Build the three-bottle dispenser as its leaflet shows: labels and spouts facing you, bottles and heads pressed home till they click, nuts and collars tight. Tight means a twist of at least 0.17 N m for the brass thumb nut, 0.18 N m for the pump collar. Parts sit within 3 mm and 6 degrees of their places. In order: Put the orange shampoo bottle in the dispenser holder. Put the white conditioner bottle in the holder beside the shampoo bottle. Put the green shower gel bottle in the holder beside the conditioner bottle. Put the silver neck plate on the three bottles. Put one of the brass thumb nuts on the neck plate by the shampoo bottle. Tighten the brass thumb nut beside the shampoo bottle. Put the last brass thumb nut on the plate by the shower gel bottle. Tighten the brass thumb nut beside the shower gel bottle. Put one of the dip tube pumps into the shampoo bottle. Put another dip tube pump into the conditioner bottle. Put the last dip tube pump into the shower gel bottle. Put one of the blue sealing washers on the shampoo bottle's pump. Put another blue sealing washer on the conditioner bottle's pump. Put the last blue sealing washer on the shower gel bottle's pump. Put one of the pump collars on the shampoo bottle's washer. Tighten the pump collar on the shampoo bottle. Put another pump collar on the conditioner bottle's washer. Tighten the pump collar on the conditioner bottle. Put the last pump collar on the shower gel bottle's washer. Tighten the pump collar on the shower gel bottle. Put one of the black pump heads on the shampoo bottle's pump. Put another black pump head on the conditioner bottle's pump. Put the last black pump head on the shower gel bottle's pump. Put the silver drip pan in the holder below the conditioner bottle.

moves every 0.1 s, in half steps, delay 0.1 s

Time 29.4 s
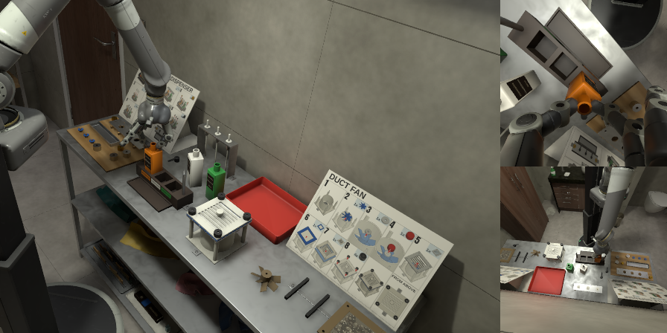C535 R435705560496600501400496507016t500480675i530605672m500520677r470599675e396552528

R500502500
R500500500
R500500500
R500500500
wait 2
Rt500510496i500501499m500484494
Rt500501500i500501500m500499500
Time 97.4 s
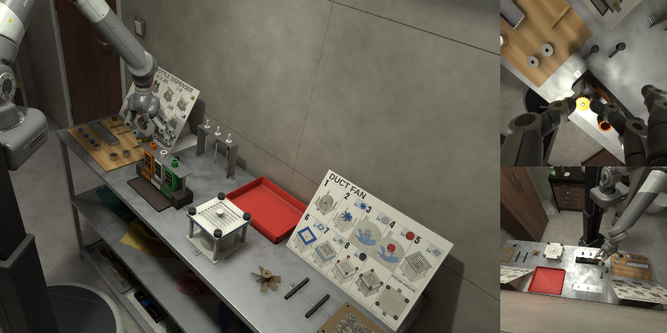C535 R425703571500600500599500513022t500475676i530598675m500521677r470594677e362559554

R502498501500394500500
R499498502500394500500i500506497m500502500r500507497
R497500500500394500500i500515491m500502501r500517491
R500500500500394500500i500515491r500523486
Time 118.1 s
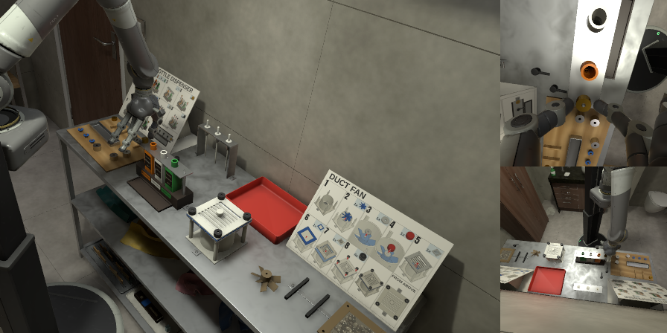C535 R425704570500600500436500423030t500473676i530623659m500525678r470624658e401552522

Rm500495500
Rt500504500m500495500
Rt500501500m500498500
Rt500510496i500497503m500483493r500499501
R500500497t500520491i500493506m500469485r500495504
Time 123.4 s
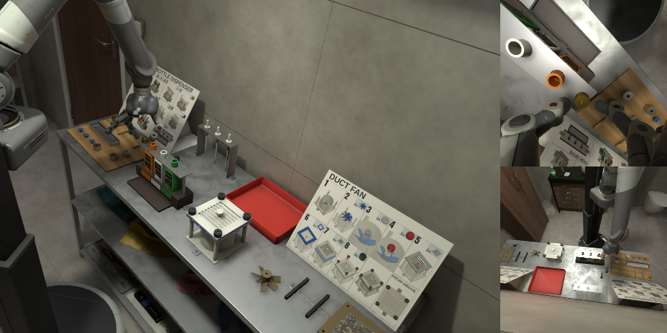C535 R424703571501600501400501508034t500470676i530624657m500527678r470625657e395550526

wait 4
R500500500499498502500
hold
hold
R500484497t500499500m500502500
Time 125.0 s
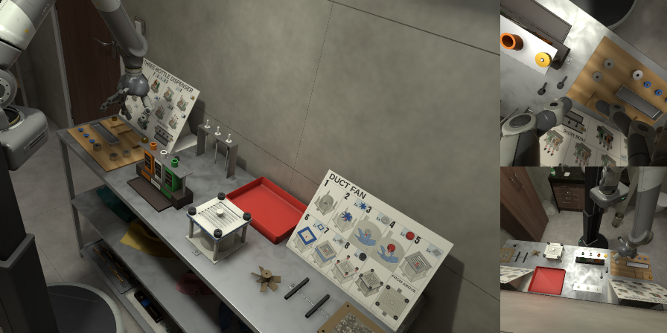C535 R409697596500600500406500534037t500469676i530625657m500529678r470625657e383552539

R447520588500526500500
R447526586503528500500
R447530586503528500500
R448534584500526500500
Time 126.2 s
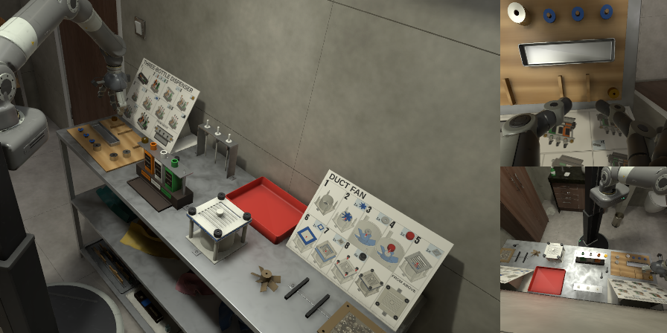C535 R375723651500600499444501583037t500469676i530625657m500529678r470625657e360596573

R461544568503522500500
R470534553503516500500
R481522536503512500500
R492510519
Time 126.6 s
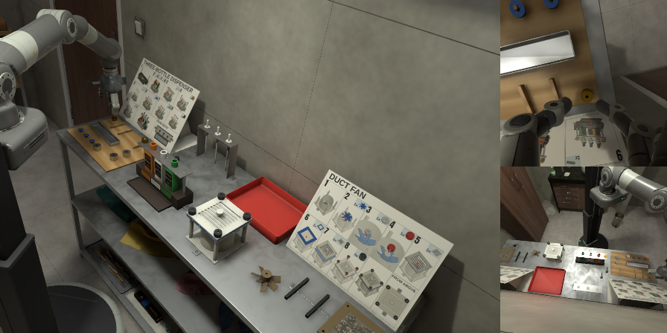C535 R368730663500600499456501590037t500469676i530625657m500529678r470625657e355616577

hold
hold
hold
hold
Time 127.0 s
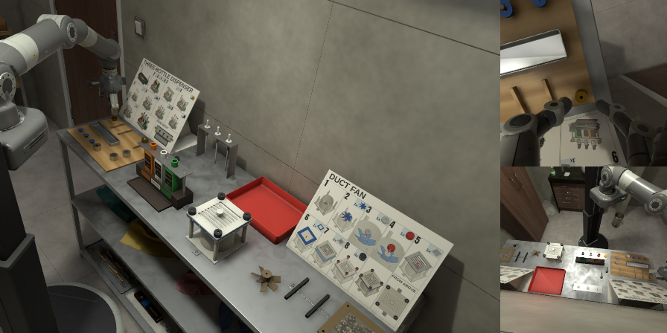C535 R368731664500600500456500590037t500469676i530625657m500529678r470625657e355617577

R504512498
R505522497
R504530498
R502528501502500501500
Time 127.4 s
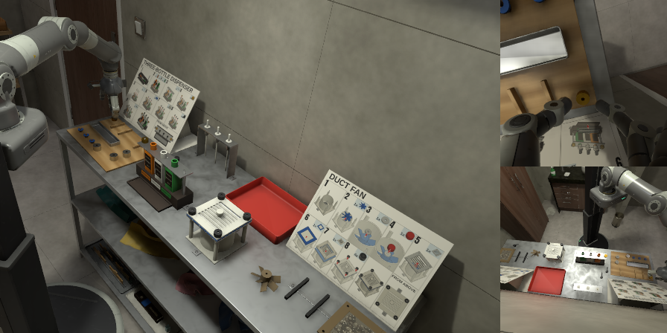C535 R368735664500600500456500590037t500469676i530625657m500529678r470625657e356620577

R500524497
R500514500
R500506500500500500500
hold
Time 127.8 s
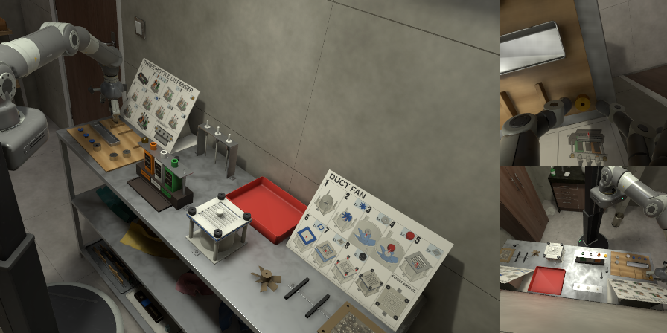C535 R369738664500600500456500590037t500469676i530625657m500529678r470625657e356623577

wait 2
Rt500505500m500495500
Rt500506500m500494500
hold
Rt500506500m500494500
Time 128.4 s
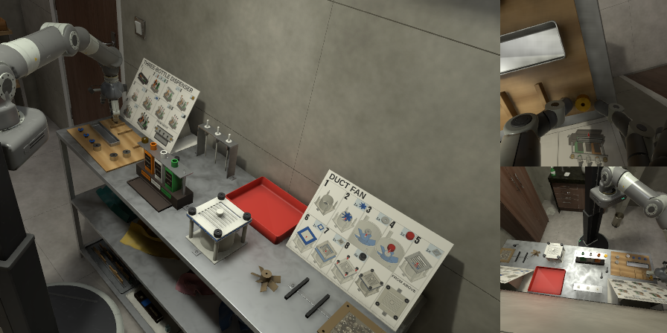C535 R369738663500600500456500590027t500474676i530625657m500524678r470625657e356623577

Rt500503500m500498500
Rt500504499i500499502m500494498r500498502
Rt500507497i500496504m500489496r500493506
Rt500511496i500493506m500484494
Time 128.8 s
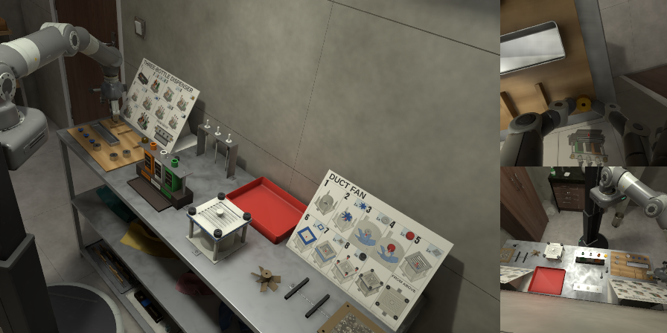C535 R369739663500600500456500590021t500477676i530624657m500521678r470624657e356623577

Ri500493506m500486495r500492506
R500492500i500492506r500492506
R500484500i500492506r500492506
R500472500i500492506r500492505
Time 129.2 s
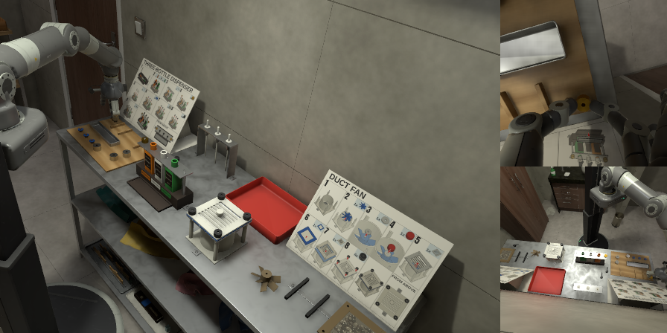C535 R369738663500600500456500590018t500478675i530616664m500519677r470614665e356621577

R500466500i500492505r500492505
R500466500i500492505r500492505
R500474500i500492505r500492505
R500486500i500492505r500492505
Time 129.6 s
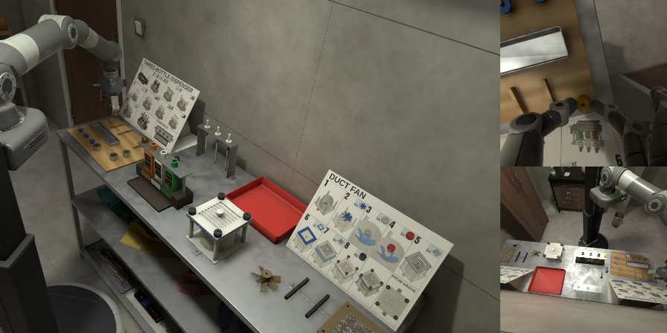C535 R369731663500600500456499590018t500478675i530606671m500519677r470605671e356615577

hold
hold
R500476500
R501450498500502500500
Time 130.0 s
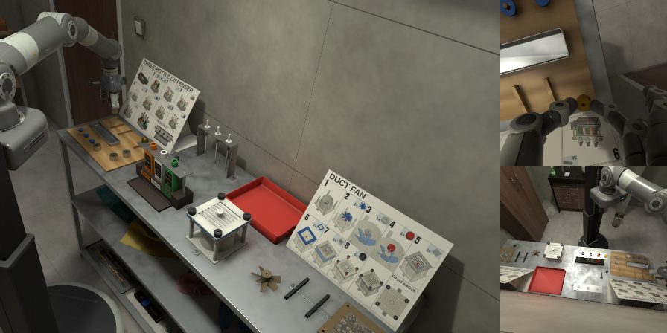C535 R368730663500600500456500590018t500478675i530599675m500519677r470598675e356613577

R502424497
R505410491499502502500
R512400484499504502500
R522400472498504499500e497408475
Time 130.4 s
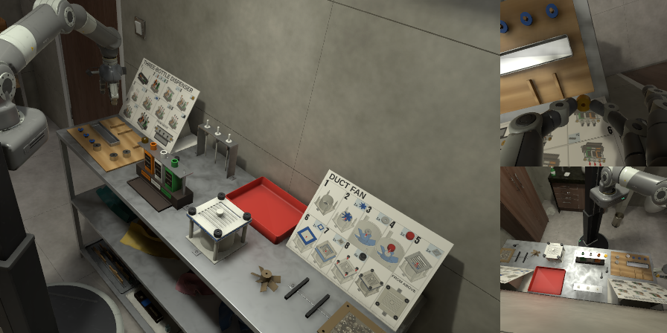C535 R369712662499600501458499591018t500478675i530599675m500519677r470598676e356596574

R533410455498504499500e501404467
R542424441497504500500e508408461
R553444427497504500500
R561462418497504500500
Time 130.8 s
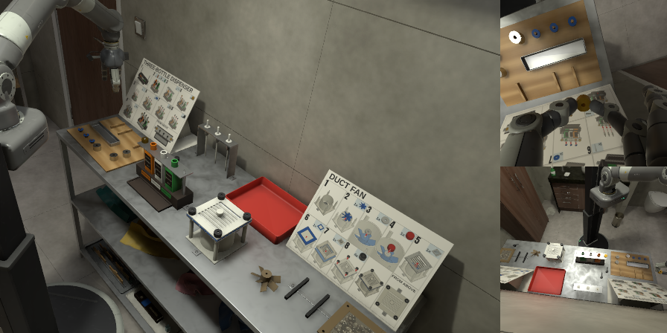C535 R377694652500600501461499592018t500478675i530599675m500519677r470598676e357575565

R564478413499504502500
R564490413499504502500
R564498413497504500500
R564500413
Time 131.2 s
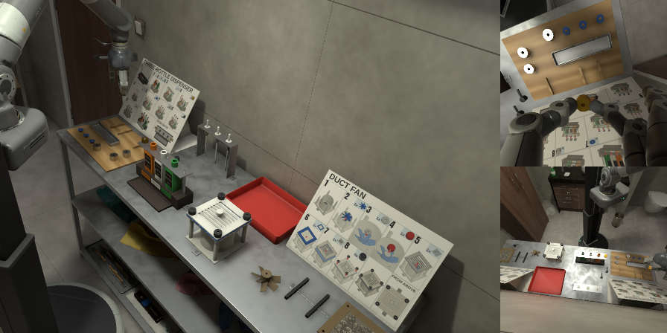C535 R391690633499600501463499593018t500478675i530599675m500519677r470598676e364562556

R564500413498502499500
R564498410498504499500
R563498412
R563500415499504502500
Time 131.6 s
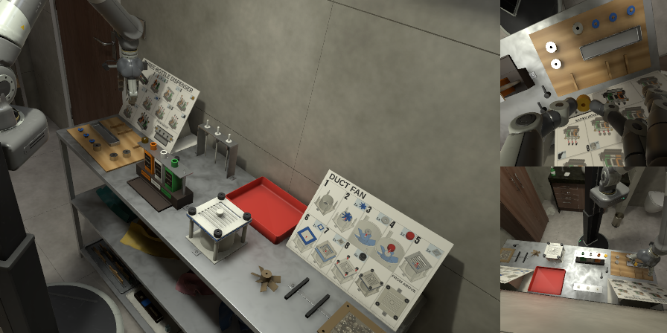C535 R405690613500600501465499594018t500478675i530599675m500519677r470598676e371554547

R564500413
R566500412
R564500413498504499500
R562500413
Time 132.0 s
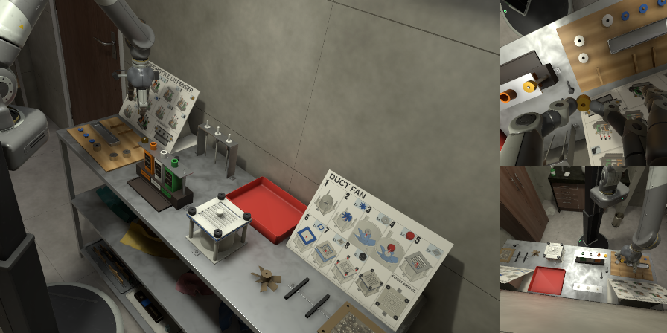C535 R421690592499600500468499595018t500478675i530599675m500519677r470598676e379550538

R562500413499504502500
R564500413
R566498412498504499500
R563500412
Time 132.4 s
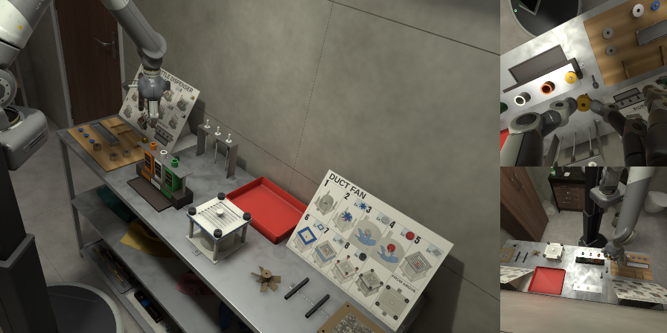C535 R435690572499600500470500595018t500478675i530599675m500519677r470598676e386547529

R563500415498502499500
R564500413500504500500
R564500413
R563500412498504499500
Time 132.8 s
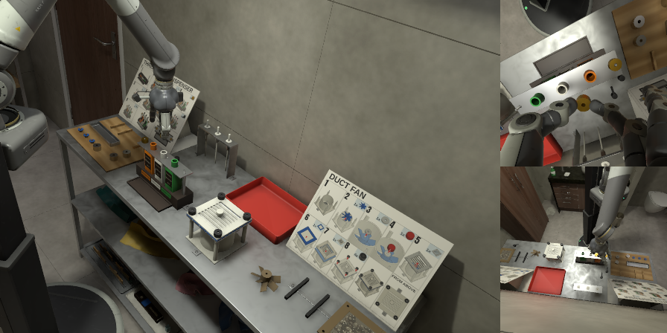C535 R449690553499600500472499596018t500478675i530599675m500519677r470598676e394546520

R563504415
R562510416499504502500e538512472
R558520421e542518477
R552530429500504500500
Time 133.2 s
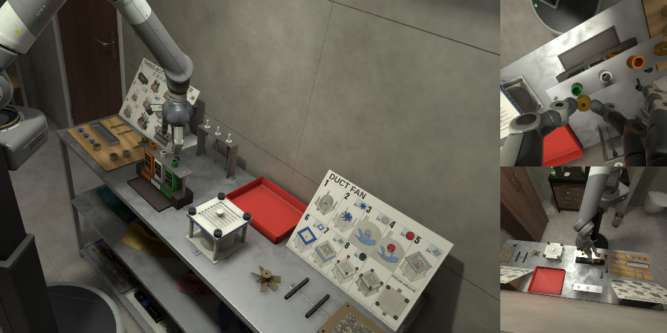C535 R461692536498600500474500597018t500478675i530599675m500519677r470598676e403549514

R536534452
R517532475
R505518491
R500506500
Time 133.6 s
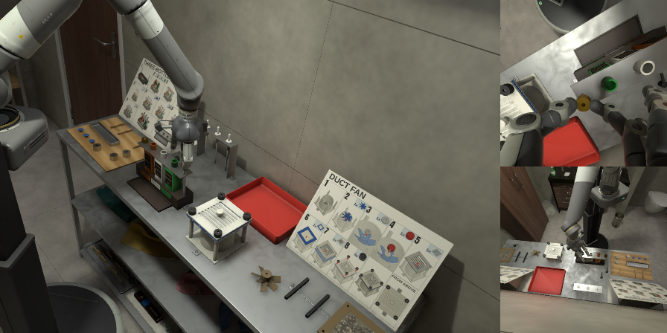C535 R468699527498600500476500597018t500478675i530599675m500519677r470598676e409553512

hold
hold
hold
R498500499
R498502499498500499500
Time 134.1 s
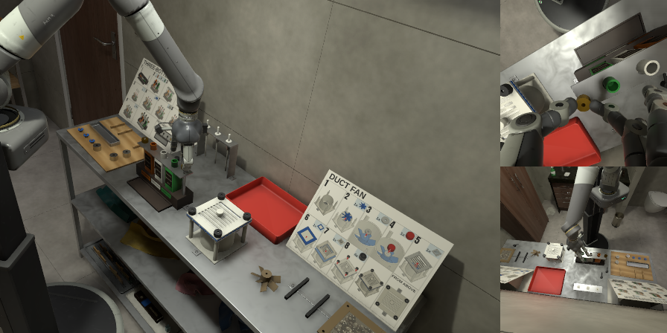C535 R468699527499600500476500597018t500478675i530599675m500519677r470598676e409553512

R497504500
R497506500
R500506500
R500508500
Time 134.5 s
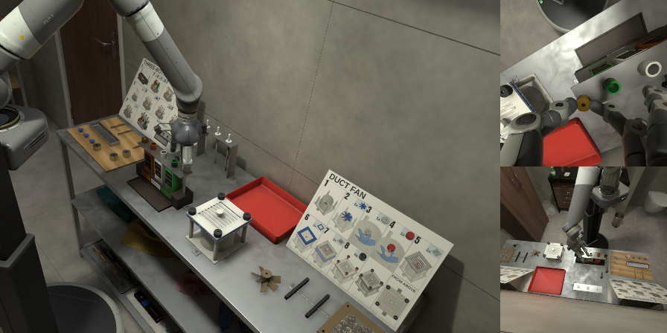C535 R468700527499600499476501597018t500478675i530599675m500519677r470598676e409554513

R500508500
R500510500
R500510500
R500510500
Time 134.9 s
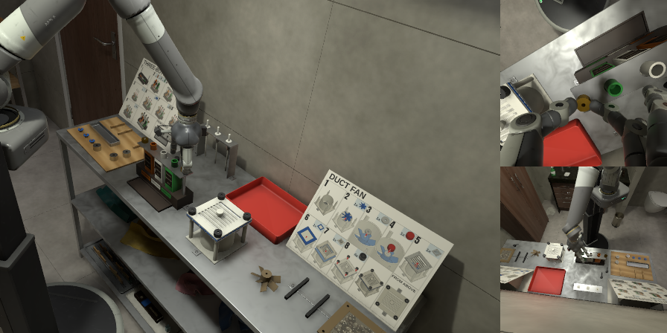C535 R468703527499600499476501597018t500478675i530599675m500519677r470598676e410555513

hold
hold
R498502499
hold
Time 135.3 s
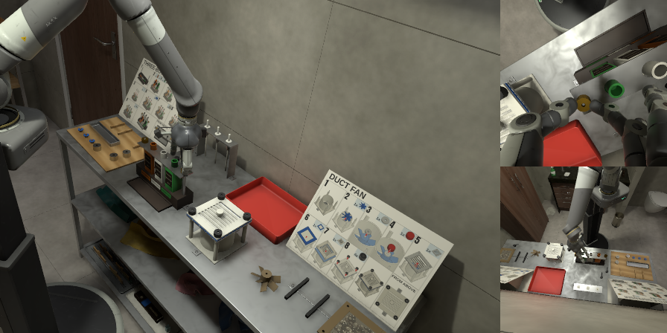C535 R468703527499600499476501597018t500478675i530599675m500520677r470598676e411555513

hold
R500500500501528498500
R500500500501558498500
R499498502501582498500
R499498502500600500500
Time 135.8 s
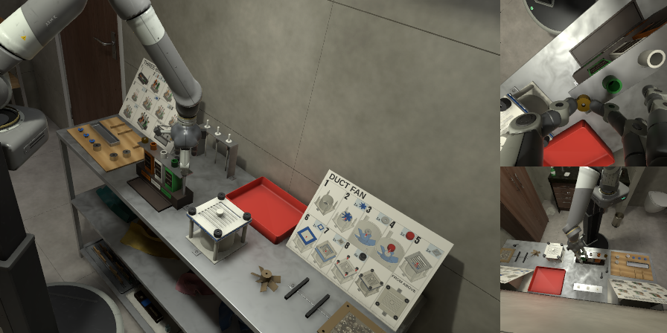C535 R468703527500600500505500600018t500478675i530599675m500520677r470598676e409556517

R500498500500608500500
R500498500500608500500
R500498500500608500500e478516549
R500498500500608500500
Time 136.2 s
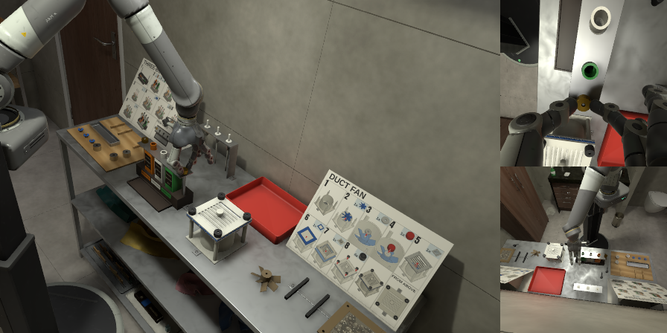C535 R468703527500600500577500564018t500478675i530599675m500520677r470598676e405558527

R500498500498608499500
R500500500498608499500
R500500500500608500500
R500498500501608498500
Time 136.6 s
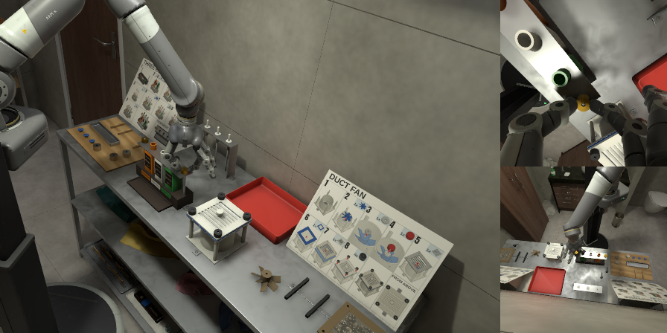C535 R468703527500600500599500485018t500478675i530599675m500520677r470598676e400563537

R501498498500606500500
R501500498500606500500
R500500500498608499500
R498500499498608499500
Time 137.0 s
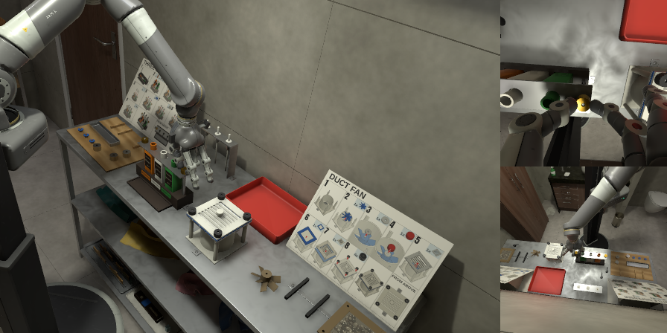C535 R468703527500600500555500417018t500478676i530599675m500519677r470598676e395570547

R498500499500608500500e477546548
R500500497500608500500
R500500497498608499500
R498500499498608499500
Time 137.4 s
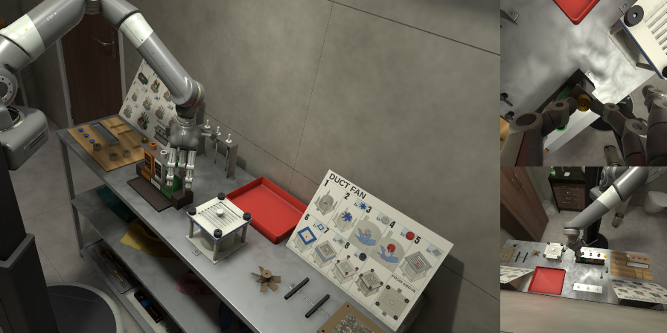C535 R468703527500600500475500403018t500478676i530599675m500519677r470598676e390580557

R498500499500608500500
R498500499500608500500
R498500499500608500500
R498500499500604500500
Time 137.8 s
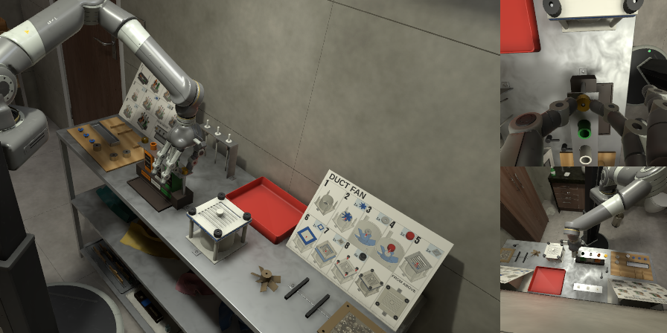C535 R468703527500600500411500454018t500478676i530599675m500519677r470598676e386591564

R498500499500588500500
R498500499499568502500
R498500499499536502500
R498500499500510500500
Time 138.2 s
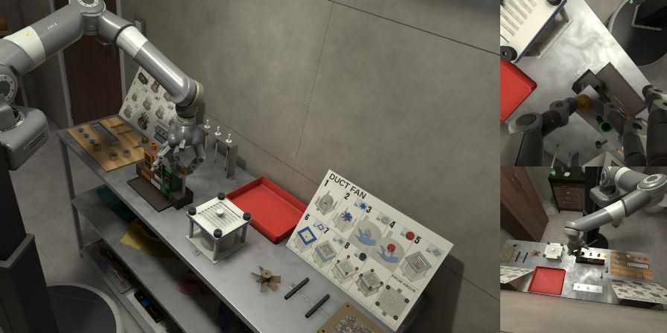C535 R468703527500600500401500513018t500478676i530599675m500519677r470598676e384598567

hold
hold
R498498499500492500500t500505498m500494498
R498496499500482500500t500501500m500499500
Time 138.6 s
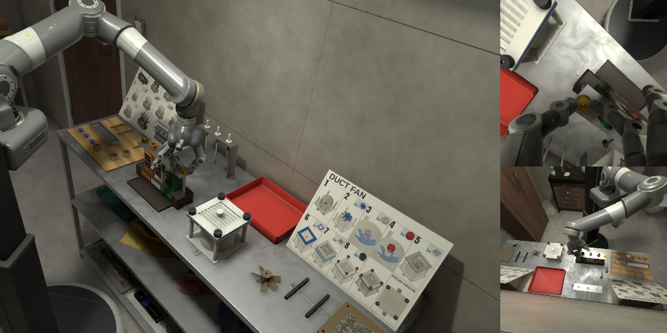C535 R468703527500600500401500513018t500478676i530599675m500519677r470598676e384597567

R498494499500462500500t500498500m500502500
R498494499500442500500t500497500m500503500
R498498499499418502500t500496500m500504500e512464482
R500500497499400502500
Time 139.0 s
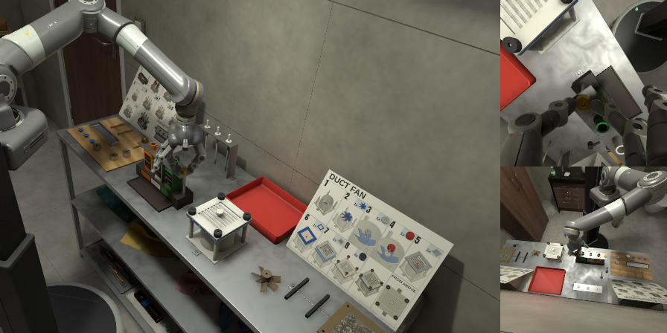C535 R467703527500600500405500469024t500475676i530599675m500522678r470598676e386591564

R500500500502392501500t500497500
R500498500502390501500i500502499r500502499
R501498498500390500500i500513492m500501500r500514492
R503498500500392500500i500514491m500502500r500515491e518458468
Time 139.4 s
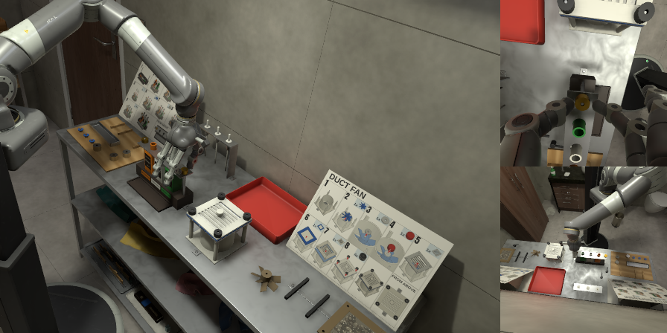C535 R467703527500600500451500413029t500472676i530600675m500524678r470599675e390579556

R502498501500392500500i500514491r500513491
R500500500500392500500i500513490r500509493
R500500500500392500500i500511491r500510492
R500498500500392500500i500505495r500510492
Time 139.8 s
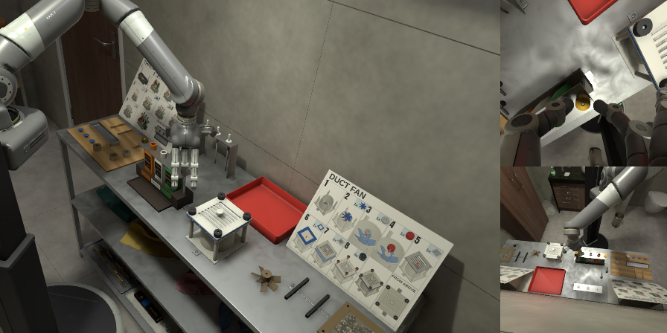C535 R468703527500600500532500405031t500472676i530618663m500526678r470615665e395570548

R500498500500392500500i500508493r500508494
R500500500502392501500i500508493
R502500501502392501500
R502498501500392500500i500502498
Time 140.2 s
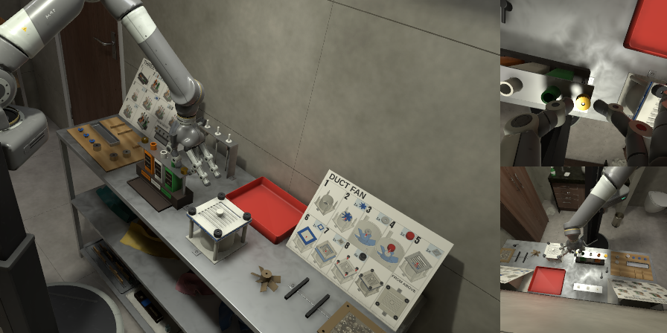C535 R468703527500600500592500461031t500472676i530624658m500526678r470624658e400563537

R499498502500392500500r500502498
R499500502500392500500r500502498
R500500500500392500500e516484461
R500500500500392500500
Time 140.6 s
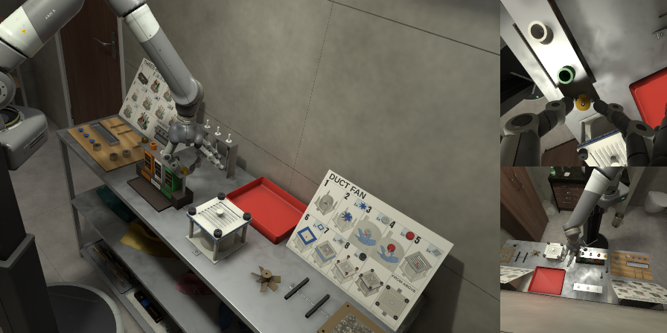C535 R468703527500600500590500543031t500472676i530624657m500526678r470623659e404558527

R499498502500392500500
R498498499500392500500r500503497
R498500499500394500500
R500502500499396502500
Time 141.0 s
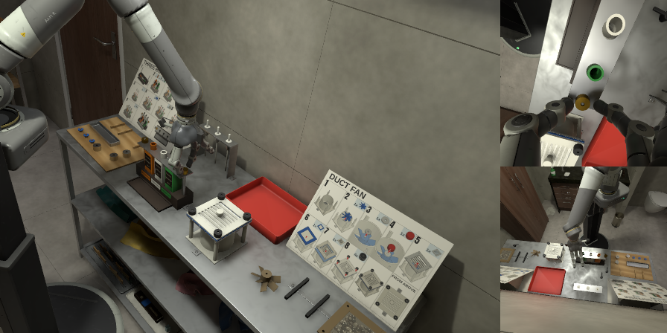C535 R468702527500600500528500596031t500472676i530624657m500526678r470623659e408555517

R499504502499412502500
R500504500500434500500
R500502500501464498500
hold
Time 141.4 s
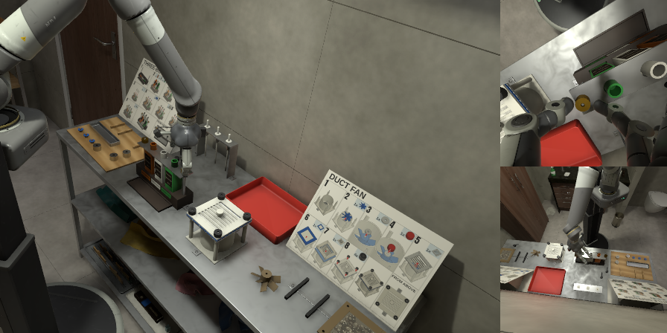C535 R468703527500600500468500595031t500472676i530624657m500526678r470622659e411555512

hold
Rt500504500m500496500r500502498
Rt500505500m500495500
Rt500505500
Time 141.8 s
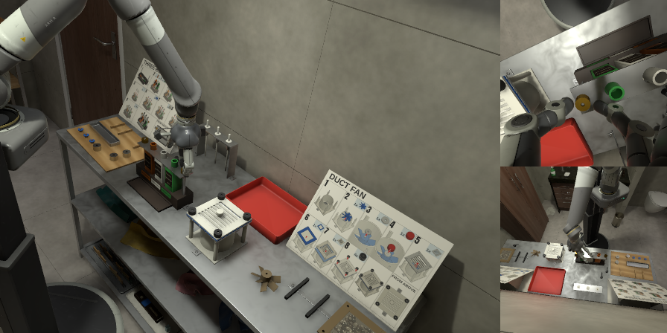C535 R468703527501600500467500594028t500473676i530624657m500525678r470622660e411555511

Rt500502500m500499500r500503497
Rt500502499i500499501m500497499r500502498
Rt500506498i500494505m500491497r500499500
Rt500509497i500493506m500486495r500495504
Rt500509497i500492506r500493505
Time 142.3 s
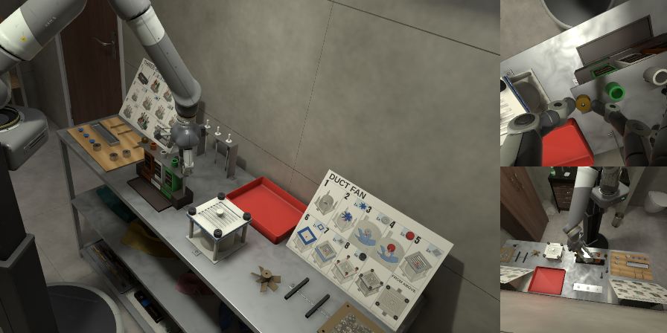C535 R468703527500600500467500595021t500476676i530621660m500520677r470618663e411555511

R498500499500504500500t500510497i500492506m500487496r500494504
R498500499499526502500i500492506r500496502
R500500500499554502500i500492505
R500502500500582500500i500492505m500487495r500502498
